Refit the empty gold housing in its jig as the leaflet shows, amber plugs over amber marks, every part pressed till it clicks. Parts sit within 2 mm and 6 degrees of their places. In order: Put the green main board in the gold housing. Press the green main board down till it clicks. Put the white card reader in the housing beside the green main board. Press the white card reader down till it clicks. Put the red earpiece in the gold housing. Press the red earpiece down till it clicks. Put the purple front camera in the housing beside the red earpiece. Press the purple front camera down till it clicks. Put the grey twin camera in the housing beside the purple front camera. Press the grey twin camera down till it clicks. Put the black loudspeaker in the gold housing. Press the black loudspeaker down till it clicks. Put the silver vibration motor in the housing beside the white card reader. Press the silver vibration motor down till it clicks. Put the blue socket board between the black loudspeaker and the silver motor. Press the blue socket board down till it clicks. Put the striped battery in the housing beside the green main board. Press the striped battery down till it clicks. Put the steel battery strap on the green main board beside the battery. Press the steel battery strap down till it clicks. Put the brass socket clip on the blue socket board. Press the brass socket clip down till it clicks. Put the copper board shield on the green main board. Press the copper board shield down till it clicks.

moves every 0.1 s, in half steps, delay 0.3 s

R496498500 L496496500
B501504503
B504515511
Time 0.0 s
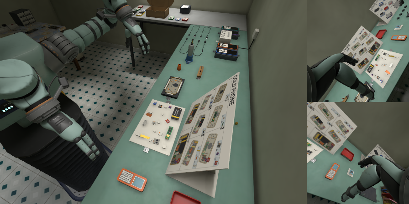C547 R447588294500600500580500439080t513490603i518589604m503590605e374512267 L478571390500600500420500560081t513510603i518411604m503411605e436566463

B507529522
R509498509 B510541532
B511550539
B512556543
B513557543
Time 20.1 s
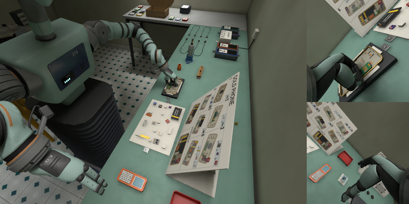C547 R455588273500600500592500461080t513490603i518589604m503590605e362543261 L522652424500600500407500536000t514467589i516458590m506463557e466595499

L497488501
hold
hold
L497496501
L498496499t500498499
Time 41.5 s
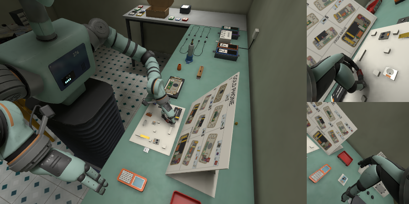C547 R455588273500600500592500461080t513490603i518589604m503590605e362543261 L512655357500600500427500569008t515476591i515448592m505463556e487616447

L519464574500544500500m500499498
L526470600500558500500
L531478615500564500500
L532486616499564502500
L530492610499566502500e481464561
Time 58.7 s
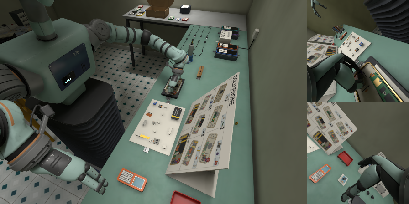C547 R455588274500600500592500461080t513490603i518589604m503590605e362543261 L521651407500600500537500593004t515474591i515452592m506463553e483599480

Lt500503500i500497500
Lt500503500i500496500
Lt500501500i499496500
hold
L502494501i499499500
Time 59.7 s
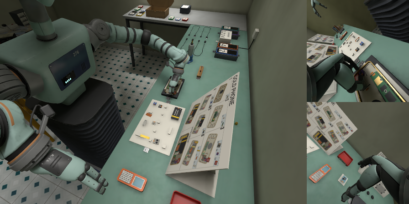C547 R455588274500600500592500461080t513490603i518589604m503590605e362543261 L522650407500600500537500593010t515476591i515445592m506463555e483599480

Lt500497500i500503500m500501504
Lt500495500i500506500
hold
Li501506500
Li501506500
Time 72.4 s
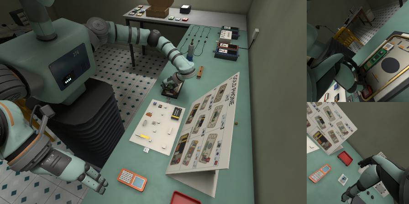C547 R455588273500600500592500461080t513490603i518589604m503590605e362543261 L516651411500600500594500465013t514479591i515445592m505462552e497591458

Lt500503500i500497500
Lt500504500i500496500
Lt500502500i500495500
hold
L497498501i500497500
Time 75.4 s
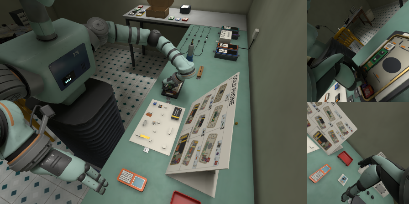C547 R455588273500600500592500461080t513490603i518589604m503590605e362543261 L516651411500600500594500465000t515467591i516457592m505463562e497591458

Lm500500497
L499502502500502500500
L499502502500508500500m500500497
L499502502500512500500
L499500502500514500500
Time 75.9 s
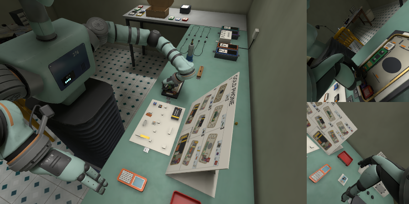C547 R455588273500600500592500461080t513490603i518589604m503590605e362543261 L515651411500600500594500465000t514467590i516458591m505463560e496592458

L499500502500514500500
L501500503500514500500
L500500504500512500500
hold
L499498502e504494495
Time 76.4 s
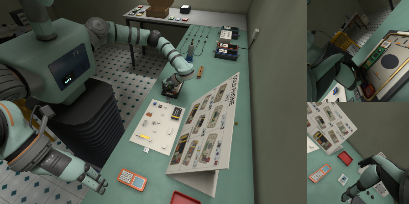C547 R455588273500600500592500461080t513490603i518589604m503590605e362543261 L516651411500600500588500453000t514467590i516458591m505463558e497591456

L499494502e504486495
L499492502e503488497
L499492502
L497494501
L497494501
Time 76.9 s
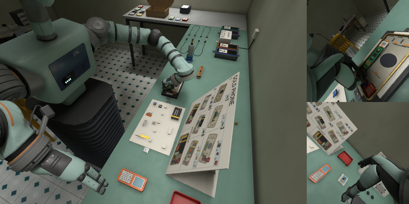C547 R455588273500600500592500461080t513490603i518589604m503590605e362543261 L516651411500600500587500451000t514467590i516458591m505463558e498589456

hold
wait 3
L499500502
L499502504
hold
L497500501
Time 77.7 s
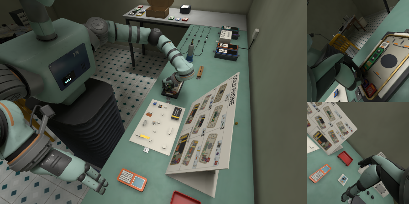C547 R455588273500600500592500461080t513490603i518589604m503590605e362543261 L516650411500600500587500451000t514467590i516458591m505463558e498589456

hold
Li501502499
L499500502
L499504502
hold
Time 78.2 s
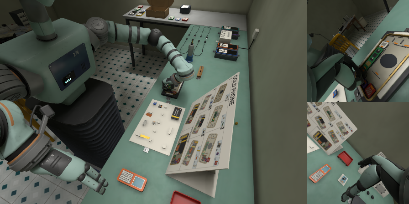C547 R455588273500600500592500461080t513490603i518589604m503590605e362543261 L515651411500600500587500451000t514467590i516458591m505463558e497589456

L499504502
L499506502
L499510502
L499516502
L499520502
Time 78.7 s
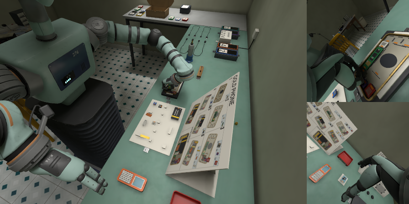C547 R455588273500600500592500461080t513490603i518589604m503590605e362543261 L515651411500600500587500451000t514467590i517458591m505463558e497590456

hold
hold
L501510503
L499502502
L499496502500500500500
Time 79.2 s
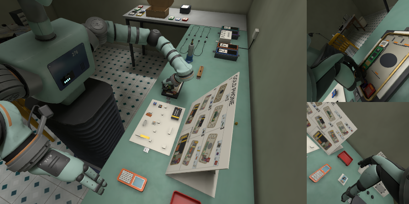C547 R454588273500600500592500461080t513490603i518589604m503590605e362543261 L515652411500600500587500451000t514467589i517458590m505463558e497590456

L499490502
L499490504
hold
hold
hold
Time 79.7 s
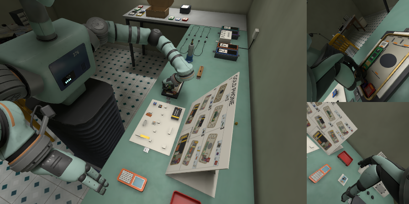C547 R455588273500600500592500461080t513490603i518589604m503590605e362543261 L516651411500600500587500451000t514467590i517458591m505463558e498589456

L500504500
L500508500
L497504501
L497504501
L497508501
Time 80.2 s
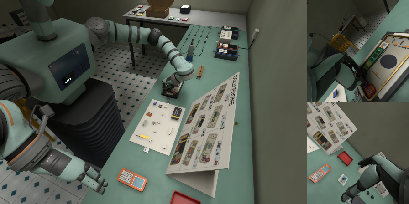C547 R455588273500600500592500461080t513490603i518589604m503590605e362543261 L516651411500600500587500451000t514467590i517458591m505463558e498589456

L499514502
L499520502
L499526502
L500526500
hold
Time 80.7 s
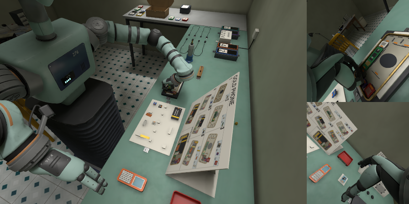C547 R455588273500600500592500461080t513490603i518589604m503590605e362543261 L516652411501600500587500451000t514467589i517458590m505463558e497590456

hold
L501524503
L500524504
L499524504
hold
L497524501
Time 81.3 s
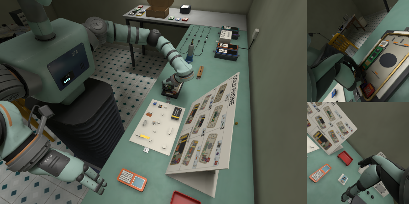C547 R454588273500600500592500461080t513490603i518589604m503590605e362543261 L516652411500600500587500451000t514467589i517458589m505463558e497590455

hold
L500524500
L500516500
L499506502
L499496502
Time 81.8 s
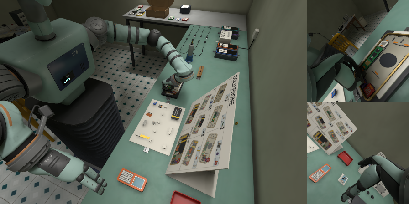C547 R454588273500600500592500461080t513490603i518589604m503590605e362543261 L516652411500600500587500451000t514467588i517458589m505463558e497590455

L499488502
hold
L495492502
hold
hold
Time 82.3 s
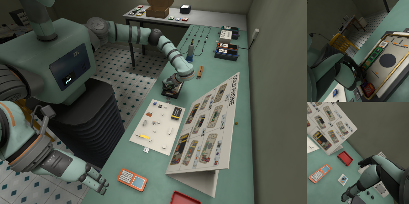C547 R455588273500600500592500461080t513490603i518589604m503590605e362543261 L516651411500600500587500451000t514467590i517458591m505463558e498589456

L499494497500492500500
L497488492500484500500t500502500i499498500m500500501
L490480481500466500500t500509501i498489500m500500503
L484472470500448500500t500514500i498483500m500500504
L482476463500440500500t500513500i498484500m500500504
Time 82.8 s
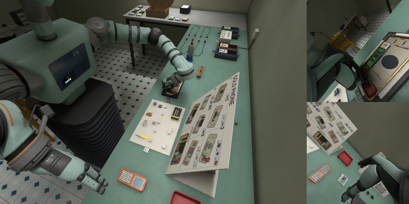C547 R455588273500600500592500461080t513490603i518589604m503590605e361543261 L515649410500600500590500456000t514467590i517458592m505463558e498588456

L480484458500436500500
L481492456497432501500i499496500
L480496458497432501500
L480498458498434499500
L480498458498434499500
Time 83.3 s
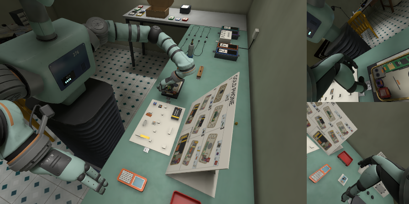C547 R455588273500600500592500461080t513490603i518589604m503590605e361543261 L511645400500600501599500512018t514482591i514439592m505463563e497587460

L482498459498432499500
L482500463498432499500
L484500468497434501500
L487500473497438501500
L489504479498448499500
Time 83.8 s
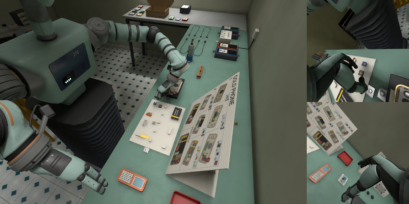C547 R455588273500600500592500461080t513490603i518589604m503590605e361543261 L506645388500600501572499569018t514482591i514439592m505463563e494589467

L492506486498458499500
L494504493500472500500
L496502499500486500500
hold
hold
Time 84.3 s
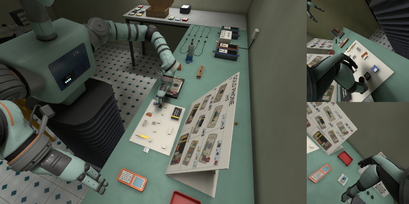C547 R455588274500600500592500461080t513490603i518589604m503590605e362543261 L504646383500600500535500594018t514482591i514439592m505463563e492590471

hold
L497508501
L497520501
L497526501
L498528499
L498524499
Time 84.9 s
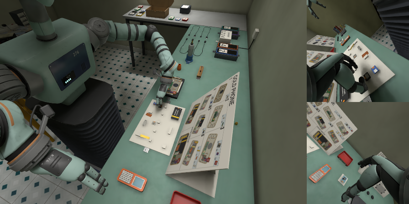C547 R455588273500600500592500461080t513490603i518589604m503590605e362543261 L504648383500600500533500594018t514482591i514439592m505463563e491591472

L497518501
L497510501
L499504502
hold
L497498501
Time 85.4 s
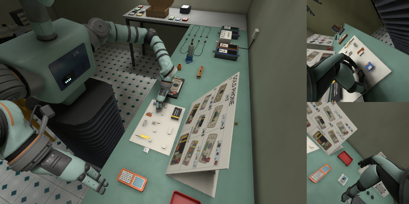C547 R455588273500600500592500461080t513490603i518589604m503590605e362543261 L503655382500600500533500594018t514482591i514439592m505463563e490595471

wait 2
Lt500497500i500503500
Lt500495500i500505500
hold
Li501505500
Lt500498500i500505500
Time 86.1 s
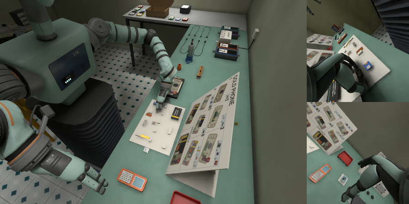C547 R455588273500600500592500461080t513490603i518589604m503590605e362543261 L503655382500600500533500594016t514481591i514441592m505463563e490595471

Li500505500
Lt500498500i500505500
Lt500501500i500501500
Lt500499499i500502499m500500499
Lt501497498i501503498m500500497
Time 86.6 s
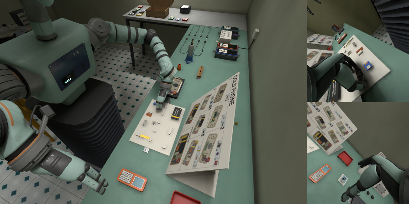C547 R455588273500600500592500461080t513490603i518589604m503590605e362543261 L503655382500600500533500594009t514477591i515447592m505463563e490595471

Lt501496498i501504498
L499494502t501496498m500500497
L499486502i501505498m500500497
L503476508500506500500t500495498i501506497
L510466519500516500500i501507497m500500497
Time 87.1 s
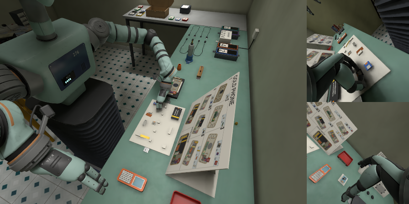C547 R455588273500600500592500461080t513490603i518589604m503590605e362543261 L503655382500600500533500594008t515476590i515448592m505463560e490595471

L529464548500538500500
L546466576500556500500
L553472589500568500500t500494497m500500498
L559482598500572500500
L560490600500574500500
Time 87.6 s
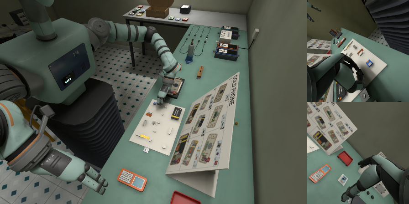C547 R455588273500600500592500461080t513490603i518589604m503590605e362543261 L508648390500600500552500585008t515476591i515448592m505463556e491590473

L561494599502574501500m500499498
L558498595503574499500
L553498589503574499500
L547500578503574499500
L537504564503570499500
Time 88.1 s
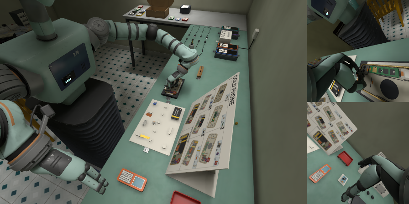C547 R455588274500600500592500461080t513490603i518589604m503590605e362543261 L525645416499600499594501534008t515476591i515448592m505463554e495587467

L528508549503560497500
L519512535503548497500e507498481
L509510521503532499500
L503506510503516499500
hold
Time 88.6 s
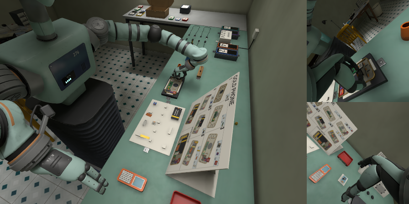C547 R455588274500600500592500461080t513490603i518589604m503590605e361543261 L536647434500600499596500473009t515476591i515448592m505462553e497586460

L499498502500502500500
hold
hold
L497502497500502500500
L498506495500504500500
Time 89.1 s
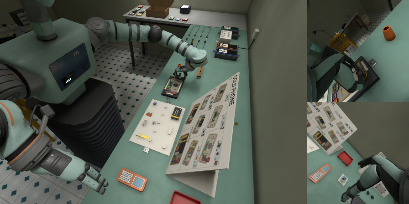C547 R455588274500600500592500461080t513490603i518589604m503590605e361543261 L537648436500600500592500461009t515476591i515448592m505462553e497586459

L499508497
L498508499
hold
hold
hold
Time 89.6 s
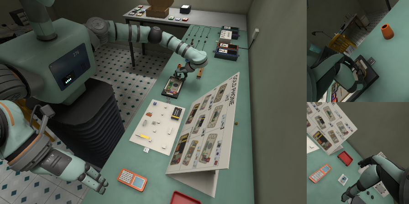C547 R455588274500600500592500461080t513490603i518589604m503590605e362543261 L537650435499600500592501460009t515476591i515448592m505462553e497588458

hold
Lt500495498i501505498
Lt500498499i500502499
Lt500501500i500499500
Lt500502500
Lt500503500i500498500
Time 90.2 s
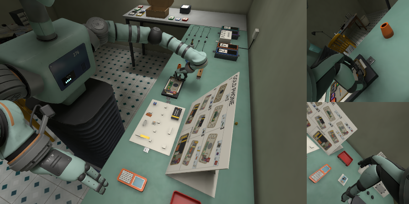C547 R455588274500600500592500461080t513490603i518589604m503590605e361543261 L537651435499600500592500460009t515476591i515448592m505462553e497588458

Li499495500m500501503
Lt500501500m500501506
Lm500502506
Lm500500506
L497496501
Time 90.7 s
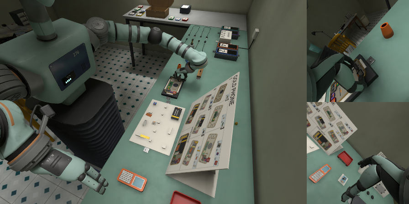C547 R455588274500600500592500461080t513490603i518589604m503590605e361543261 L537651435500600500592500460013t514479591i514444592m505463556e497588458

L496494500
L494494500m500500502
L493496497
hold
L496496500
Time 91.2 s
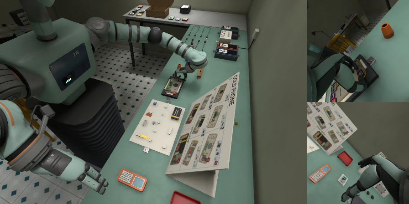C547 R455588274500600500592500461080t513490603i518589604m503590605e361543261 L536650435500600500592500460013t514479591i514443592m505463562e497587458

hold
hold
Lt500497500i500503500
Lt500495500i501506500
hold
Li501506500
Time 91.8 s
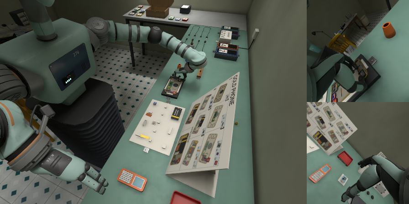C547 R455588274500600500592500461080t513490603i518589604m503590605e362543261 L536650434500600500592500460013t514478591i514443592m505464563e497587459

Lt500498500i500506500
Li500506500
Lt500498500i501506500
Lt500497500i501506499
Lt500496500
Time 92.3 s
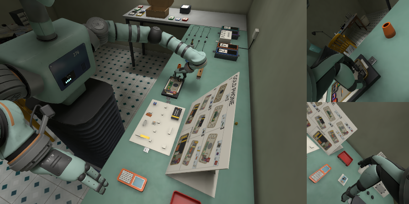C547 R455588274500600500592500461080t513490603i518589604m503590605e362543261 L536650434500600500592500460003t515473591i515452592m505464563e497587459

Lt500496499
L498498499t500495500
Lt500495500
L499500497
L496502499t500499499
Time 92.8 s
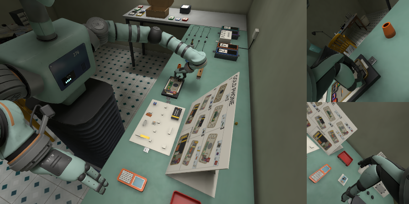C547 R455588274500600500592500461080t513490603i518589604m503590605e362543261 L536650434499600500592500460000t515469591i516458591m506464563e497587459

L496506500t501498498i501503498m500500498
Lm500500497
Li500503499
Lm500500497
hold
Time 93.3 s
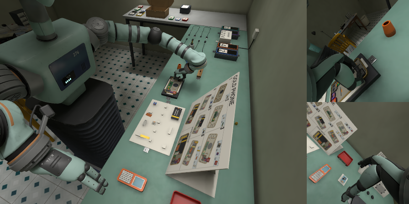C547 R455588273500600500592500461080t513490603i518589604m503590605e362543261 L536651434500600500592500460000t515467590i517458591m506463561e497588458

L499500502500498500500m500500498
hold
L499502504500498500500
hold
L499500504500498500500
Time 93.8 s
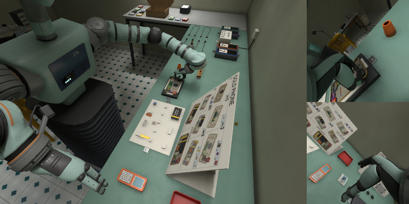C547 R455588273500600500592500461080t513490603i518589604m503590605e362543261 L536651434500600500592500461000t515467590i516458591m506463558e497588458

hold
L499498504
L499494502
L497490501
hold
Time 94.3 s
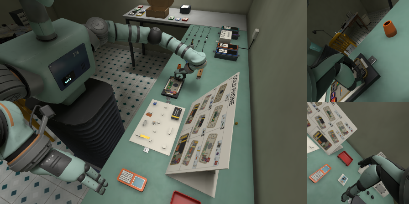C547 R455588273500600500592500461080t513490603i518589604m503590605e362543261 L536651434500600500592500462000t515467590i516458591m506463558e497588458

L497494501
hold
hold
hold
hold
